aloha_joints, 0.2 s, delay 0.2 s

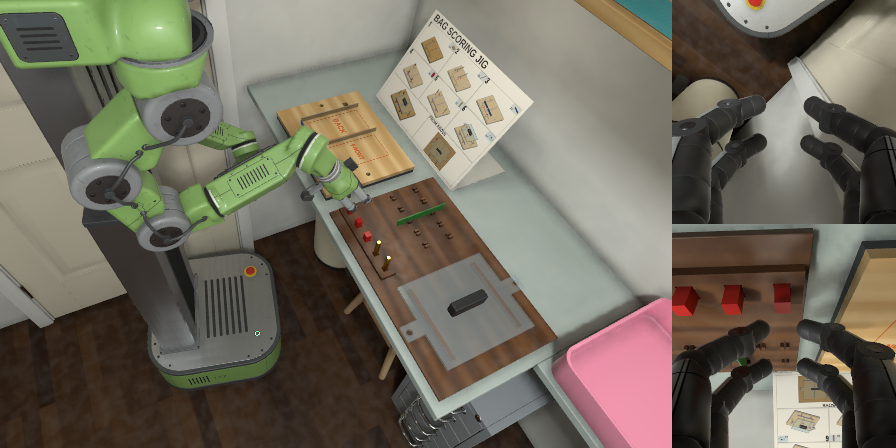R joints -15 -53 58 104 27 -91 -63, 425 -106 958, 54 14 -83, -25 97 0, 21, tips 19 -18 147, 18 18 146, -18 19 146, -18 -18 146. L joints 6 -38 18 74 153 63 130, 168 241 601, -2 13 -99, -84 53 9, 29, tips 18 23 147, 18 -22 147, -18 -22 147, -18 23 147. Torso joints 778. Base. Camera 166 -769 1817, 18 55 -81, 98 -20 8
[0.102, -0.667, 0.308, 1.286, 2.675, 1.099, 2.272, 0.23, 0.018, 0.023, 0.147, 0.018, -0.022, 0.147, -0.018, -0.022, 0.147, -0.018, 0.023, 0.147, -0.258, -0.922, 1.016, 1.821, 0.471, -1.584, -1.097, 0.16, 0.019, -0.018, 0.147, 0.018, 0.018, 0.146, -0.018, 0.019, 0.146, -0.018, -0.018, 0.146, 0.778, 0.000, 0.000, 0.000]

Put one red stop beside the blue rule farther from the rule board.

[0.102, -0.667, 0.308, 1.287, 2.675, 1.099, 2.272, 0.23, 0.018, 0.023, 0.146, 0.018, -0.023, 0.146, -0.018, -0.023, 0.146, -0.018, 0.023, 0.146, -0.261, -0.916, 1.000, 1.812, 0.458, -1.558, -1.107, 0.16, 0.019, -0.018, 0.147, 0.018, 0.018, 0.146, -0.018, 0.019, 0.146, -0.018, -0.018, 0.146, 0.778, 0.000, 0.000, 0.000]
